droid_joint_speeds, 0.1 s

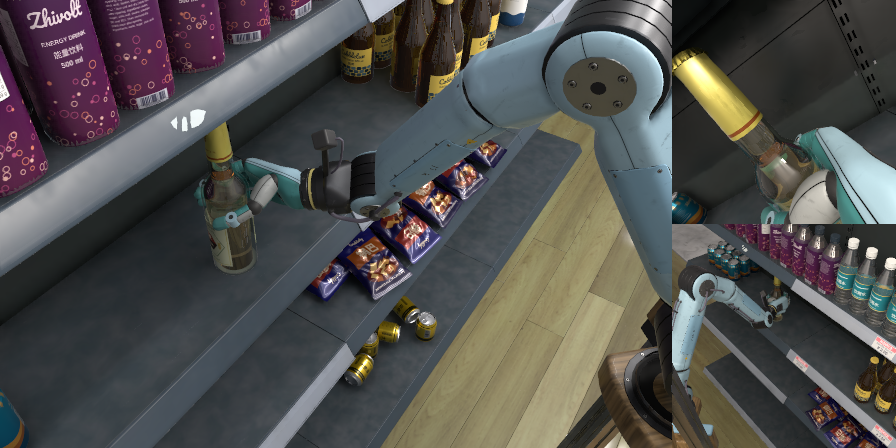R joints 23 27 -19 120 150 50 -78, 796 -388 124, 90 32 -29, 34 -94 4, 48, tips 15 15 123, 20 79 124, 4 79 125, -13 85 122, -28 90 109. Torso joints 732. Camera 734 286 724, -12 -71 -69, -99 17 0

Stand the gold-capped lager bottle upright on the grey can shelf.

[0.05, -0.03, -0.02, 0.06, -0.07, 0.05, 0.02, 0.29, 0.000, -0.059, 0.005, 0.005, 0.047, 0.005, 0.000, 0.037, 0.000, 0.000, 0.035, 0.000, -0.004, 0.042, -0.021, 0.000]
